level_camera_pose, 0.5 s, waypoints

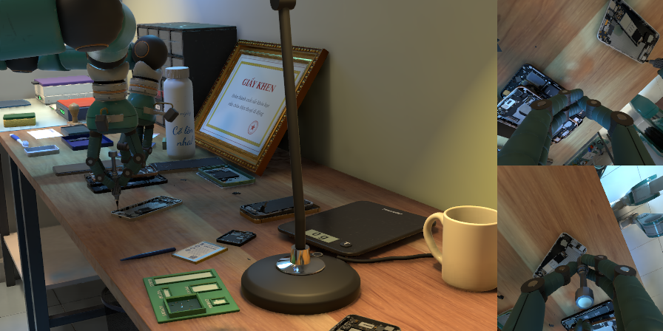R -247 324 1200, 1 100 0, -100 1 0, 4, tips 0 -11 145, 12 10 146, -12 11 146. L -250 339 1356, -20 95 -24, -34 -30 -89, 0, tips 0 5 145, 12 -3 147, -12 -5 146. Base. Camera 391, -1 25 97, 100 2 0
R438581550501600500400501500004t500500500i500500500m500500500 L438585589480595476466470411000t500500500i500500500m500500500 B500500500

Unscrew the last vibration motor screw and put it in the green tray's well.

R438582550501600500400501500000t500521489i500486494m500481491 L437585589t500498500i500502499m500501499
